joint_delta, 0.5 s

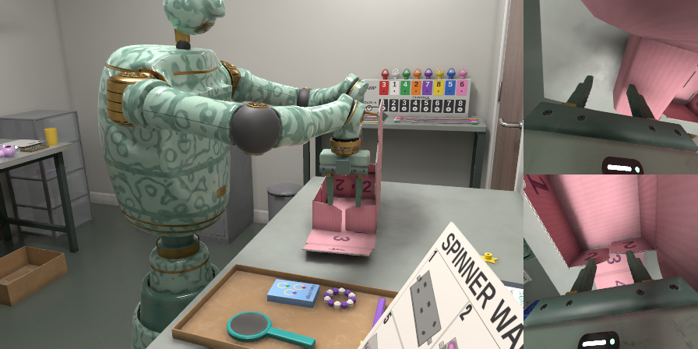R joints 89 19 -89 89 116 -107 13, 494 -50 86, 0 1 -100, 100 2 0, 54. L joints 72 45 -61 106 121 -131 104, 477 230 110, 1 1 -100, 4 -100 -1, 61. Torso joints 321. Base. Camera 634 -1063 451, -31 91 -28, 95 31 -4

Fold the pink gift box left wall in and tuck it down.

R493497497491495502494501 L403454532556286562499481 T499 B500500500
